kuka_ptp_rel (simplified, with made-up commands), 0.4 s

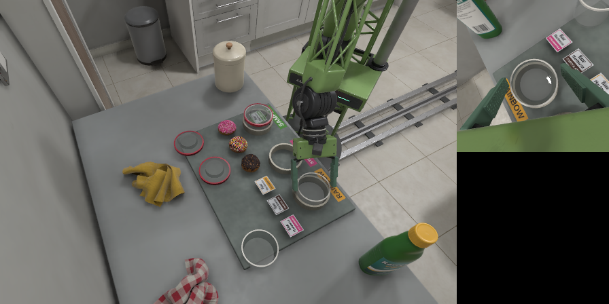R joints -11 27 133 -49 -24 -156, 727 204 86, 49 41 -77, 64 -77 0, 104. Torso joints 632. Camera 1205 221 834, -48 -32 -82, -55 84 0

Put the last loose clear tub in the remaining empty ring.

PTP_REL {A1 2.76, A2 0.68, A3 -7.97, A4 -19.39, A5 2.65, A6 18.22}
